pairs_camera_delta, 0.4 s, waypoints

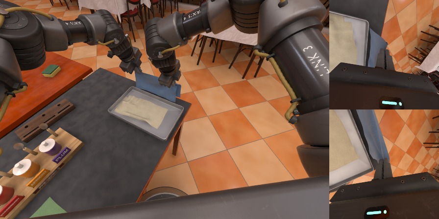R 40 -128 654, 20 25 95, 43 -89 15, 2. L -134 -200 711, 21 26 94, 42 -89 15, 2. Base. Head -7 53. Camera 585, 0 -61 -80

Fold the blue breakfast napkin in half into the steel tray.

R: position x=-9 y=+22 z=+3 rotation rx=-0.9 ry=-0.2 rz=+0.4 grip=+1 | L: position x=-9 y=+22 z=+2 rotation rx=-0.6 ry=-0.6 rz=+0.6 grip=+1
